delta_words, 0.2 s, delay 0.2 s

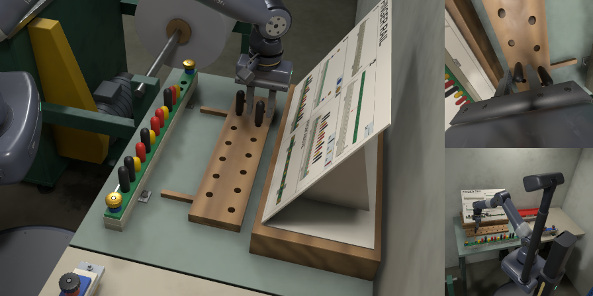R 110 678 875, 0 100 0, -97 0 24, 32. Base. Camera 745, 3 67 74, 100 -4 0

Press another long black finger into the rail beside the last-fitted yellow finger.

R right 0 close 24 B500500500
